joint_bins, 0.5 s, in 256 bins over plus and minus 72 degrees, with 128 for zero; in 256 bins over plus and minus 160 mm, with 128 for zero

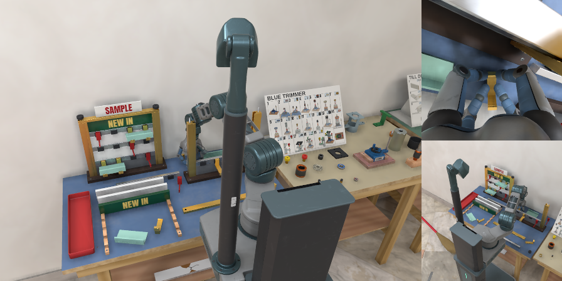R joints 20 -36 62 74 -5 39 -50, 690 104 20, 7 10 -99, 34 93 12, 24, tips 0 -23 156, 24 0 156, 0 20 155, -20 0 155. Torso joints 594. Base. Camera -700 415 1096, 80 -24 -55, -28 -96 2

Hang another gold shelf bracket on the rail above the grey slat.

135 128 109 139 127 138 129 15 128 128 128 128 128 128 128 128 128 128 128 128 128 128 128 128
